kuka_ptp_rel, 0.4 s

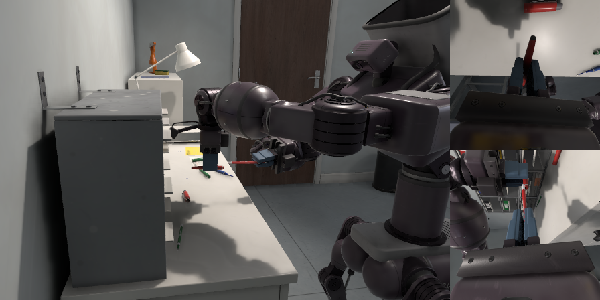R joints 79 30 -61 126 -28 -86 -36, 642 64 110, 96 27 -10, -2 -26 -96, 5. L joints 115 51 -70 85 88 -92 51, 782 81 103, 0 0 -100, -16 -99 0, 10. Torso joints 87. Camera 911 946 392, -18 -95 -27, -98 18 2

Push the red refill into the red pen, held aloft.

R: PTP_REL {A1 0.21, A2 0.38, A3 0.64, A4 -0.93, A5 0.66, A6 1.19, A7 0.23}
R: GRIP(0.0)
L: PTP_REL {A1 1.02, A2 -1.61, A3 0.26, A4 -1.76, A5 0.16, A6 -0.88, A7 3.32}
L: GRIP(0.0)
